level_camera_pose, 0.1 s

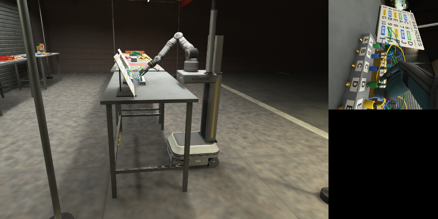R -216 311 2030, -57 79 22, -54 -15 -83, 11, tips 13 23 104, 13 56 106, 5 36 62. Base. Camera 1203, 1 31 95, 100 -2 0
R446578758443579522446485417011t500500500i500500500m500500500 B500500500

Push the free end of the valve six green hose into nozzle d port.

R446578758443579523446485417006t500505500i500495500m500500499
